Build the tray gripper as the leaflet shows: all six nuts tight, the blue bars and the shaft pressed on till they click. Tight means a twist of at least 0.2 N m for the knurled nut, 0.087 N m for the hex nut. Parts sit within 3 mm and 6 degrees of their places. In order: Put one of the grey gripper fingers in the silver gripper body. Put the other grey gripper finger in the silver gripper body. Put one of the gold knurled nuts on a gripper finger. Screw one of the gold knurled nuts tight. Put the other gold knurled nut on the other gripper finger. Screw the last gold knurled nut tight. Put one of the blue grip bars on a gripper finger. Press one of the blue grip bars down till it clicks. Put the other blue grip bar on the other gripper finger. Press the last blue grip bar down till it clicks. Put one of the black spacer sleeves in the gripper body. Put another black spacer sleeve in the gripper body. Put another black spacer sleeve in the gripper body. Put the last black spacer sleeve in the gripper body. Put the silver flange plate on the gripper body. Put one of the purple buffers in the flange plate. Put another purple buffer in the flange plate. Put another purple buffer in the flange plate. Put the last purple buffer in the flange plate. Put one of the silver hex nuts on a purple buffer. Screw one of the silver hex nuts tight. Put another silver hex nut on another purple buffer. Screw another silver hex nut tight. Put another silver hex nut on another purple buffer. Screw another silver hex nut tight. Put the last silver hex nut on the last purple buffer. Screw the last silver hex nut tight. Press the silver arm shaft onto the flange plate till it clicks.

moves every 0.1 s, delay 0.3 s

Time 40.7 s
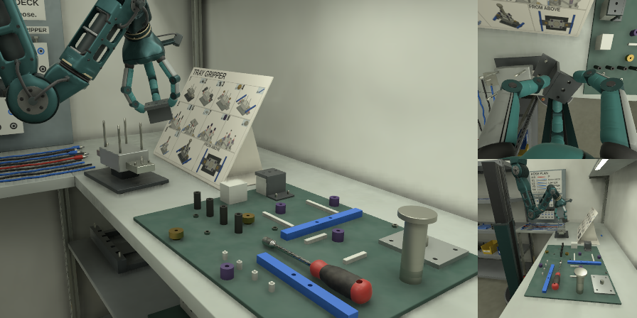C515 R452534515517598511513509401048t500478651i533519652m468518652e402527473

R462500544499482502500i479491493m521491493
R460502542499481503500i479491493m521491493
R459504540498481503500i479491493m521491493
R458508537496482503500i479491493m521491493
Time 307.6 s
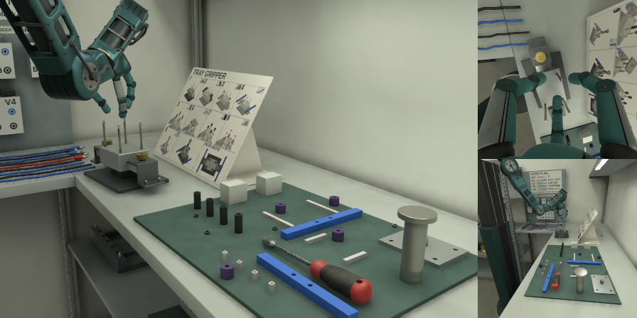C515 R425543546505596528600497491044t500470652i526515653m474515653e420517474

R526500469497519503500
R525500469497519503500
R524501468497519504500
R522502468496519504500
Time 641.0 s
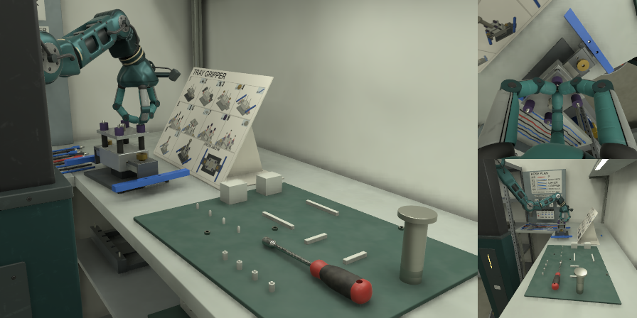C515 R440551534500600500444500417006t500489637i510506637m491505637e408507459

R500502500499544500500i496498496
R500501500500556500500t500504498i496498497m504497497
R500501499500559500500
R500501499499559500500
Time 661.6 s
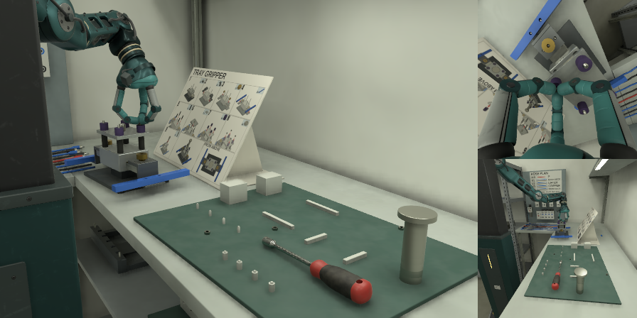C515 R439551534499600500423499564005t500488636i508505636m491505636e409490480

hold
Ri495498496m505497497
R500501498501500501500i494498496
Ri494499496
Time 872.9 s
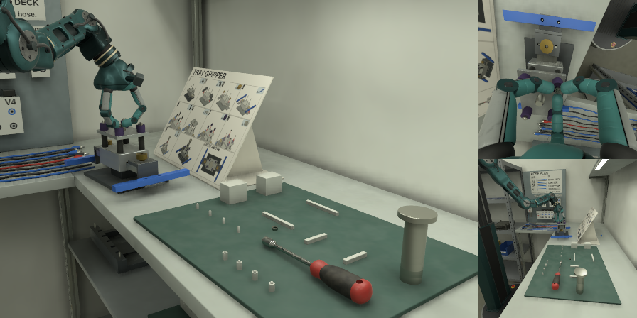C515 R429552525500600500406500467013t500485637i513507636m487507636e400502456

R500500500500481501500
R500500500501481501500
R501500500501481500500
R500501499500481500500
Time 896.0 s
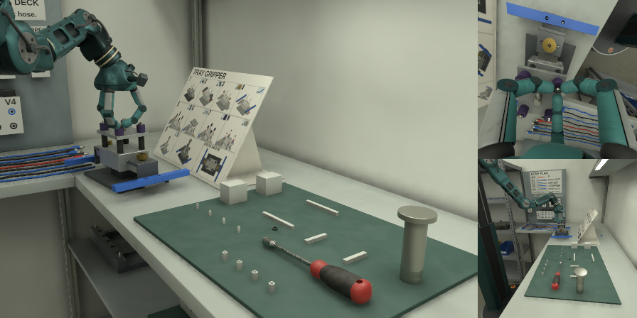C515 R429552525500600500409500458013t500485637i513508637m487507636e400504454

R500500500500481500500
R500500500500481501500
R500500500501481501500
R500500500501481500500
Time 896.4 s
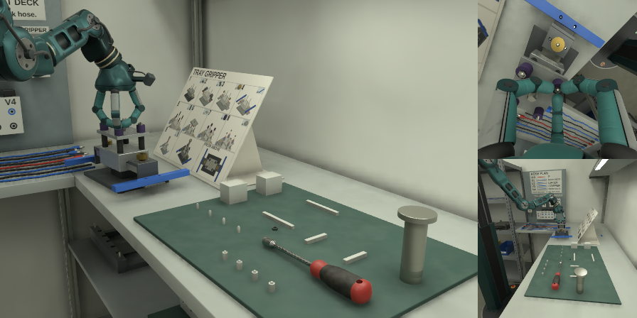C515 R429552525500600500425500434013t500485637i513508637m487507636e401506450

R501500500500482500500
R500500500500488500500
hold
hold
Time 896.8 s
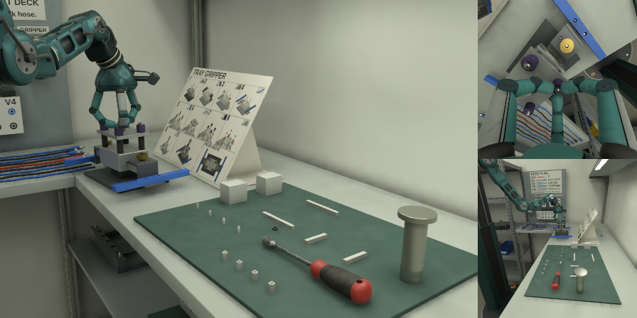C515 R429552525500600500446500416013t500485637i513508637m487507636e402507448

hold
R500500499t500505500i496497500m504498500
hold
Rt500505500i495497500m504498500
Rt500505500i500500499m504497500
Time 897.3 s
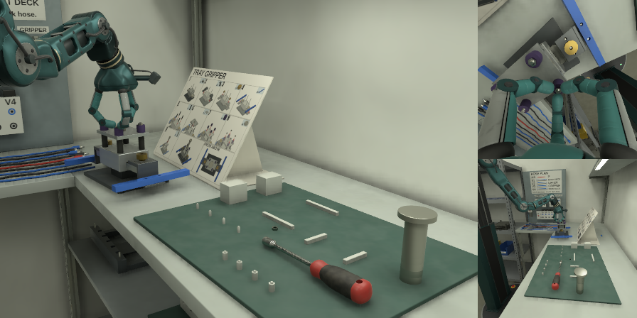C515 R429552525500600500455500411013t500485637i513508637m487507636e403507447

Rt500507495i491495493m509495493
R500500500500504500500t500509492i488493489m512493489
R500501499499523500500t500505494i490495493m509495492
R500501499499544500500
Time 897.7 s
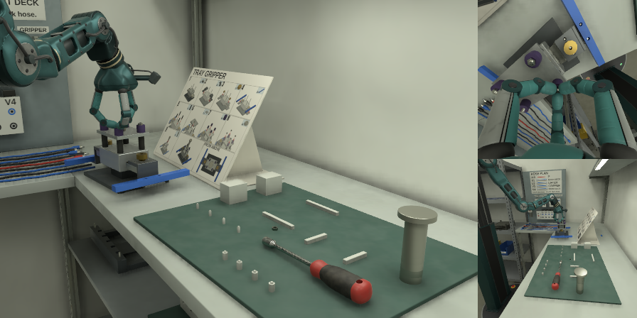C515 R429552525500600500455500411006t500490637i510506637m490506637e403507447

R500501499499556500500t500506495i490494493m510495492
R500501500500559500500i489494492m510494491
R499501500500559499500t500507495m511494491
R499501500499559499500t500508494i488493491m512494490
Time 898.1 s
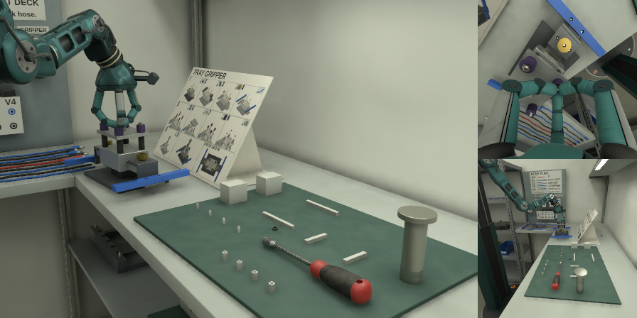C515 R429552525499600499430499429005t500490636i510506636m491505636e401506450

R499501500499558500500m512493489
R499501501499558500500i487493490m513493489
R499500501499552500500t500509493i486492489m514492488
R499501501500545500500
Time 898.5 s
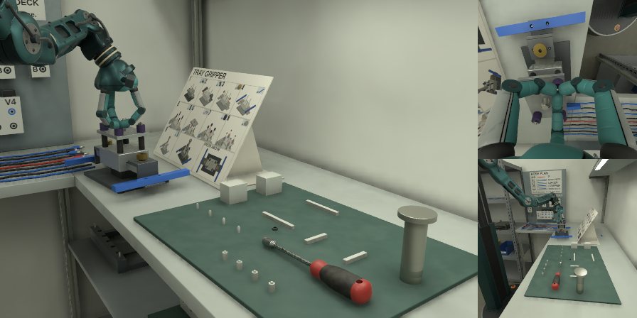C515 R429552525499600500400499505005t500490636i510506636m491505636e400498461

R500500501500537500500t500510493i485492488m515492487
R500500501500522500500t500510492i484491487m516492486
hold
Rt500511491i483491486m517491484
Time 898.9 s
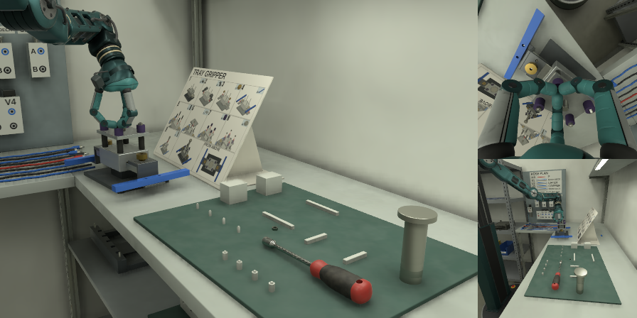C515 R429552525500600500430500572005t500490636i510506636m491505636e404483474

R499500501500500501500t500512491m517491484
Ri482490485m518490483
Rt500513490i482490484m518490482
Rt500509494i487493490m513493489
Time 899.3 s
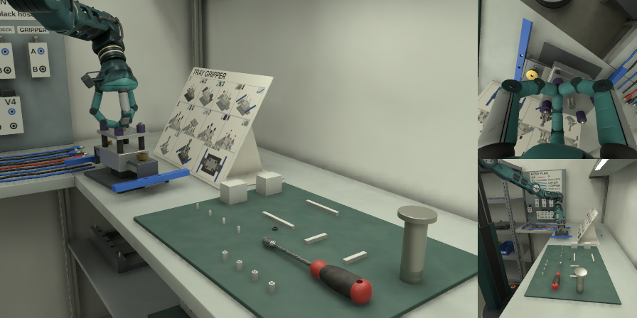C515 R429552525500600500445500584005t500490636i510506636m491505636e406476478

Rt500502499i497498498m503498498
R499501501500497500500t500499500i501500500m499500500
R499501501500490500500t500498500i501501500m499501500
R500501501500484500500t500497500i502501500m498501500
R500501500500481500500t500497500i503502500m497502500
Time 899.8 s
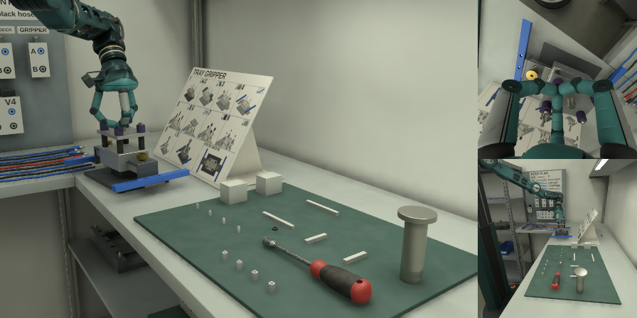C515 R429552525499600499446500584005t500490636i510506636m491505637e406475478

R500501500500480500500t500497500i502501500
R500500499500481500500
R500500499501481499500
R500500500501481499500
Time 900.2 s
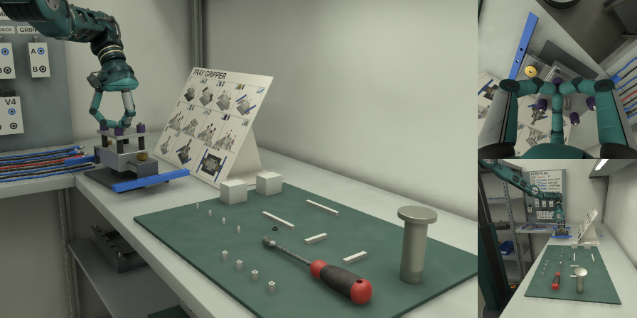C515 R429552525499600499431500572009t500487636i511507636m489506636e404482475

R500500500500480500500
R500500500500480500500
R500501500500481500500
R500500500500481500500
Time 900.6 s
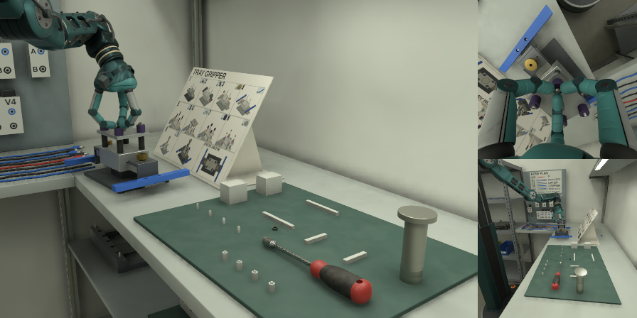C515 R429552525500600500414500550013t500485636i512507636m487507636e402489469

R500499500500481500500
R500500499501481500500
R500500500501481500500
R500501500500481500500
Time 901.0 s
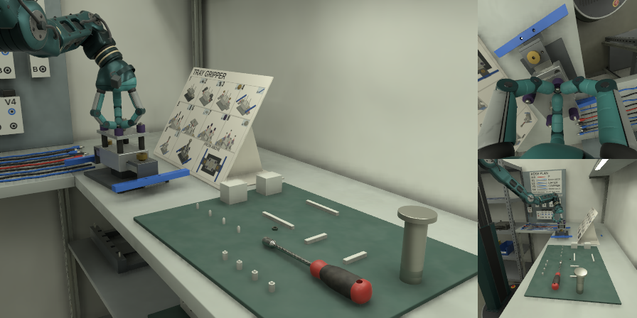C515 R429552525500600499403500524013t500485636i512507636m487507636e401494465

R500500500500481500500
R500500500500481500500
R500500500500481500500
R500500500501481500500
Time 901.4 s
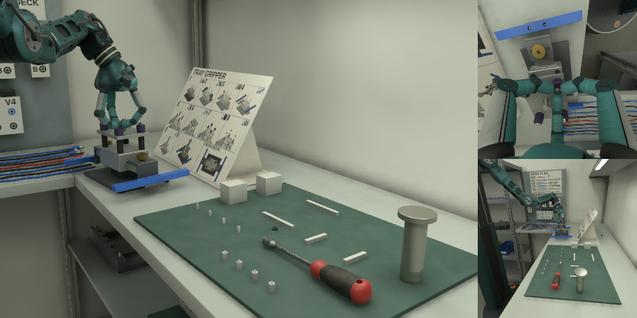C515 R429552525500600499400500497013t500485636i512507636m487507636e400499460

R501500500501480500500
R501500500500481500500
R500500500500481500500
R500500500501481500500
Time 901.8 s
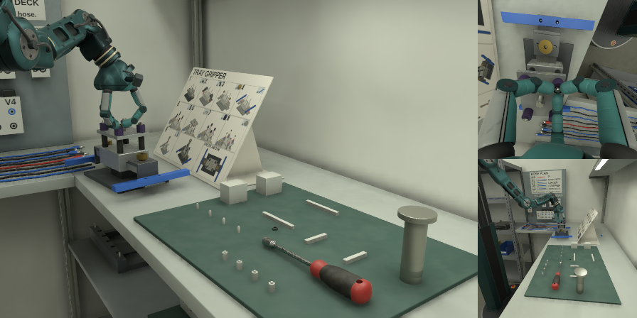C515 R428552525500600499405500469013t500485636i512507636m487507636e400502456

R500501500500481500500
R500500500500481500500
R500499500500481501500
R500500499500481501500
